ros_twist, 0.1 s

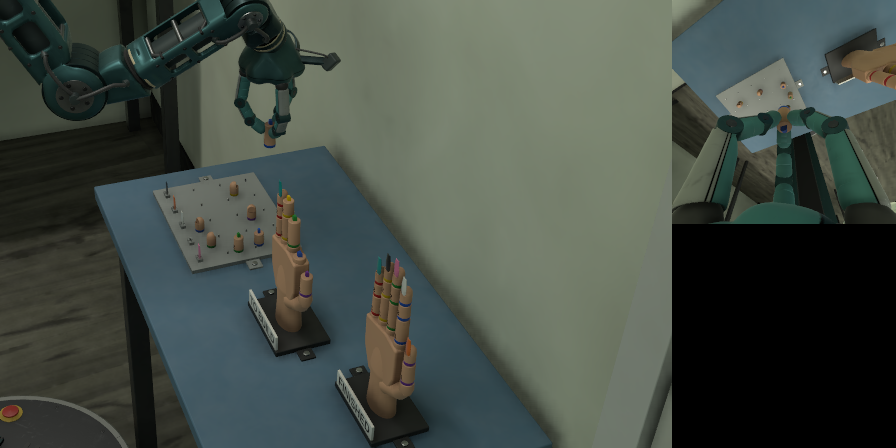R 463 235 245, 0 0 -100, -32 -95 0, 10, tips 0 -13 151, 12 7 151, -12 7 151. Base. Camera 905 -1133 1088, -19 79 -58, 96 27 5

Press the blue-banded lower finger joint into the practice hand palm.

twist: {linear: {x: 0.127, y: -0.230, z: 0.113}, angular: {x: 0.00, y: 0.00, z: 0.00}}
gripper: {position: 0.045}
thumb: {thumb_x: 0.000, thumb_y: 0.000, thumb_z: 0.000}
index: {index_x: 0.000, index_y: 0.000, index_z: 0.000}
middle: {middle_x: 0.000, middle_y: 0.000, middle_z: 0.000}
cmd_vel: {linear: {x: 0.000, y: 0.000}, angular: {z: 0.00}}
